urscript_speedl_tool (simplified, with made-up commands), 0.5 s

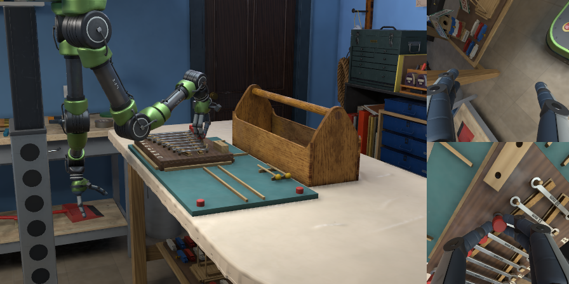R -46 463 2072, -2 100 -5, -45 -5 -89, 15, tips 0 -16 145, 12 16 147, -12 16 146. L -573 864 2321, 49 84 22, -52 49 -70, 126, tips 0 75 145, 12 -74 147, -12 -74 147. Base. Camera 1528, 0 23 97, 100 0 0

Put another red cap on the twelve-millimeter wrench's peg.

right: speedl(in_tool([-0.001, 0.000, 0.015, 0.00, 0.00, 0.00]), a=5)
right: rq_move(217)
right: set_thumb([0.000, -0.028, 0.009])
right: set_index([0.000, 0.027, 0.007])
right: set_middle([0.000, 0.025, 0.008])
left: speedl(in_tool([0.000, 0.000, 0.000, 0.00, 0.00, 0.00]), a=5)
left: rq_move(0)
left: set_thumb([0.000, 0.000, 0.000])
left: set_index([0.000, 0.000, 0.000])
left: set_middle([0.000, 0.000, 0.000])
set_base([0.000, 0.000, 0.000])
